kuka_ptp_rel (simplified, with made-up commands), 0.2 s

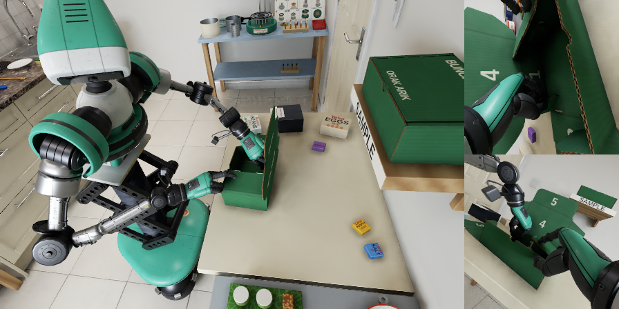R joints -11 37 -17 135 1 -17 33, 446 -80 80, 58 44 -69, 66 24 71, 45, tips 22 38 120, 25 90 128, 6 106 125, -10 40 66, -22 39 59. L joints 55 35 -56 107 31 -67 -15, 573 80 50, 43 33 -84, -47 87 10, 0, tips 15 -39 123, 25 -53 125, 3 -49 125, -10 -43 56, -22 -42 51. Torso joints 191. Base. Camera 680 -637 784, -22 69 -69, 97 20 -11

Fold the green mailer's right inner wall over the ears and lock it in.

R: PTP_REL {A1 0.80, A2 -0.27, A3 -0.20, A4 -0.92, A5 -0.05, A6 0.80, A7 -0.05}
R: GRIP(50.6)
R: SET_thumb({thumb_x -3.0, thumb_y -7.5, thumb_z 2.6})
R: SET_index({index_x 1.2, index_y 4.7, index_z -0.8})
L: PTP_REL {A1 0.00, A2 0.00, A3 0.01, A4 -0.09, A5 0.05, A6 0.07, A7 -0.05}
L: SET_index({index_x 0.3, index_y -0.6, index_z 1.0})
L: SET_middle({middle_x -0.2, middle_y -3.1, middle_z 2.2})
